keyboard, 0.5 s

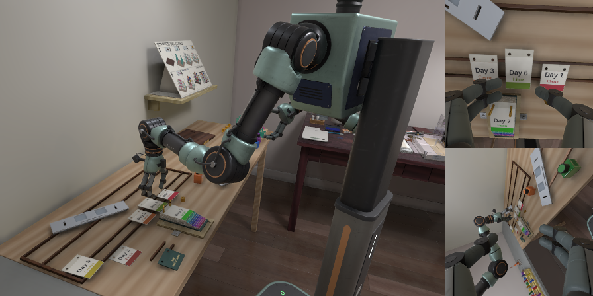R 186 365 1100, -80 50 -32, 50 86 9, 67, tips 0 -43 142, 12 41 143, -12 41 143. L -209 546 878, 0 100 -1, 35 1 94, 50, tips 0 34 137, 12 -33 137, -12 -34 137. Base. Camera 615, 2 39 92, 100 -5 0

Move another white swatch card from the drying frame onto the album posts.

R> x1 L> a4 f20 w3 z5 thumb 0 9 -1 index 0 -7 0 middle 0 -7 0
